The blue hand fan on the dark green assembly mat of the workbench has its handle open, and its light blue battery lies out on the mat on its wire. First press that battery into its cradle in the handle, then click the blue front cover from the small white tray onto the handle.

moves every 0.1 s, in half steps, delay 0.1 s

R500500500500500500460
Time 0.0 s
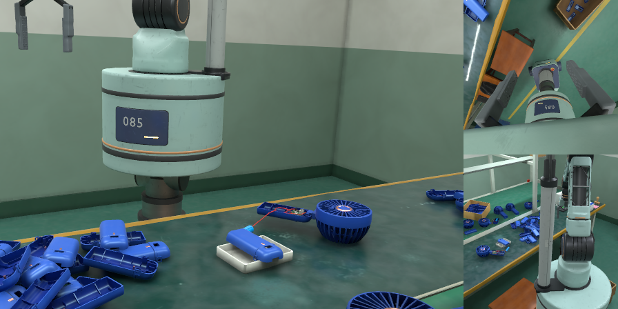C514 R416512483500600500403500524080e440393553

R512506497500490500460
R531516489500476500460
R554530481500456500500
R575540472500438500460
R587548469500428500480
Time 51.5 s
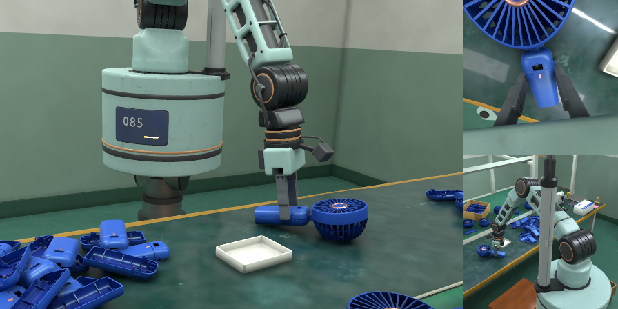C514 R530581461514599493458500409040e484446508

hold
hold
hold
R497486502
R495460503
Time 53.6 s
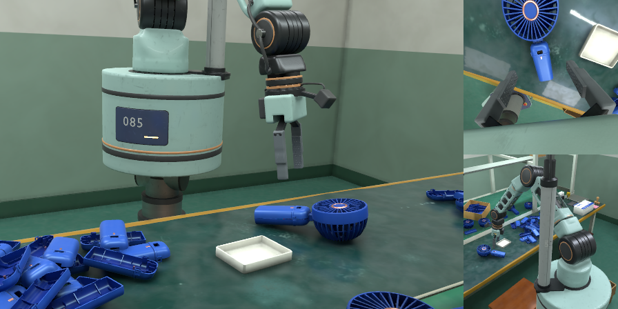C514 R529559462514599494458500409080e478430515

hold
hold
hold
hold
hold
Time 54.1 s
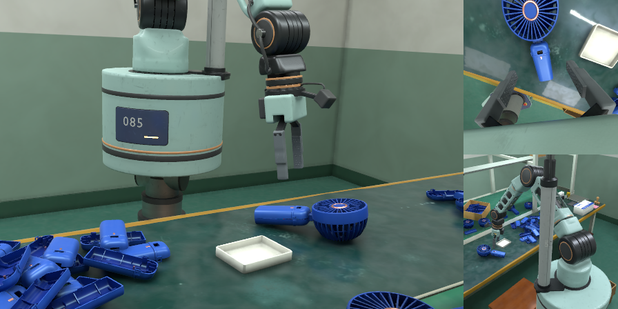C514 R529559462514599494458500409080e478430515

done
